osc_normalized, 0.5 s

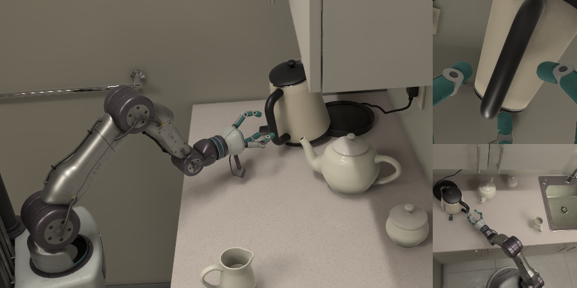R 614 182 106, 95 31 -3, -30 95 11, 61, tips 0 -38 124, 32 19 123, -33 19 123. Camera 206 -1058 913, 19 82 -54, 96 -28 -9

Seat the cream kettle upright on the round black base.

[-0.012, 0.021, 0.007, -0.113, -0.090, 0.014, -0.03, 0.000, 0.000, 0.000, 0.000, 0.000, 0.000, 0.000, 0.000, 0.000]
